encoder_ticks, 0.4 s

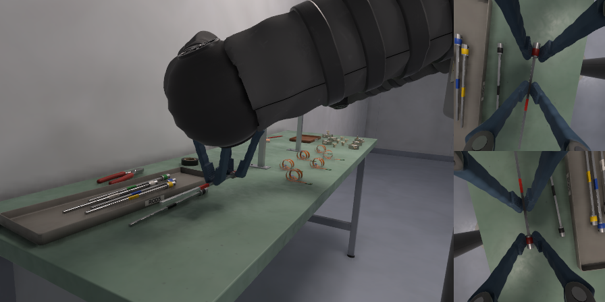R joints 64 27 -71 100 103 -102 16, 511 -19 881, 4 26 -96, 99 -10 1, 15. L joints 61 27 -64 97 110 -114 4, 520 62 881, -2 -20 -98, -99 11 0, 4. Camera 189 665 1067, 44 -88 -18, -89 -46 4
2775,2351,1239,3189,3225,882,2228,15,2740,2360,1314,3153,3296,748,2088,4

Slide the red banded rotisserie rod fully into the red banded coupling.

2774,2350,1240,3189,3225,883,2227,0,2741,2357,1313,3153,3296,749,2090,0
